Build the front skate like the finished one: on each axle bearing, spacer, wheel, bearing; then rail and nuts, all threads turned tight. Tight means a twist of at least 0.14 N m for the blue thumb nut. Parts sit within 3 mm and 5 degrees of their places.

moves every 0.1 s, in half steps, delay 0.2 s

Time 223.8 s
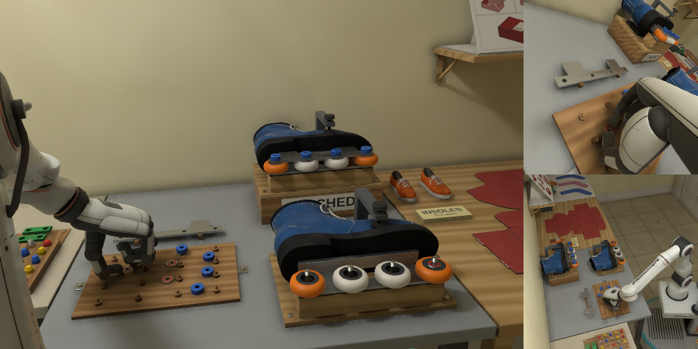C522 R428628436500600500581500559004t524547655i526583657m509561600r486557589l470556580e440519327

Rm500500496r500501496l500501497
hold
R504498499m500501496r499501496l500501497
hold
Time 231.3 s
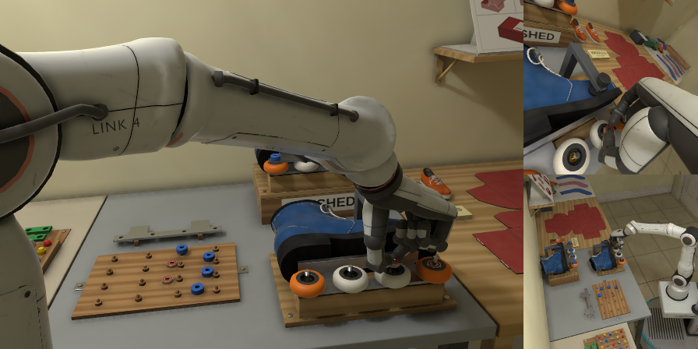C522 R551607402501600500581499559005t524547655i525582657m509564590r486561580l469559573e456515308

R498542500
R498542500
R498538498
R498538498
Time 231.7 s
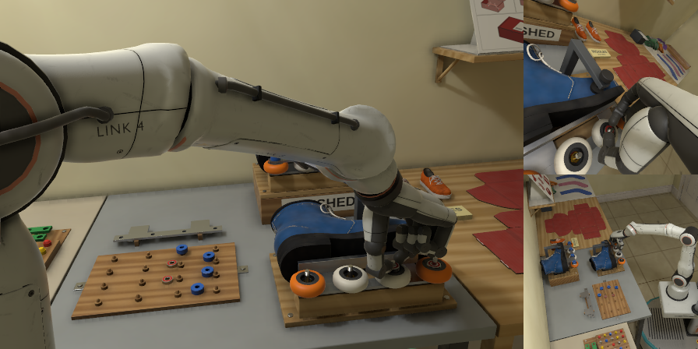C522 R551609402501600501581499559005t524546655i526582656m509564589r486561580l469560572e457516309

hold
hold
R498514498
R498496498t503523490i504480490
R498494498t501508497i502493497
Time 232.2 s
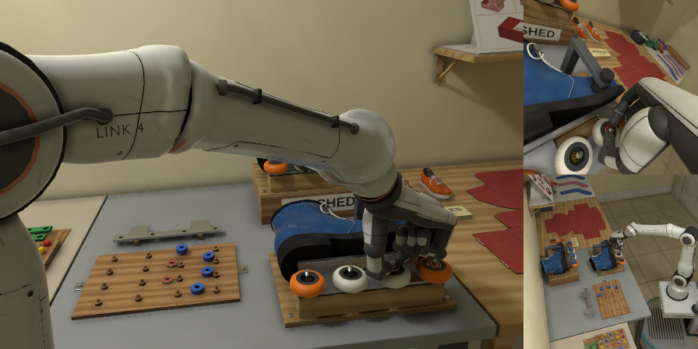C522 R551610402501600501581499559006t524546654i526582656m509564589r486561580l469560572e457516309

Rt500499499i500500499
R498496500t500497499i500501499
Rt500496499i500502499
Rt500497500
